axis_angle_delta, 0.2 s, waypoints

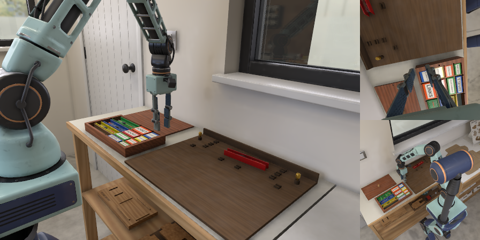R 496 150 94, 0 0 -100, -100 -6 0, 36. Base. Camera -46 -588 433, 61 72 -34, 76 -65 1

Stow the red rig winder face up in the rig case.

position: 2.3 -4.7 0.0; rotation: -0.76 -0.26 0.59 0.4
base: 0.0 0.0 0.0
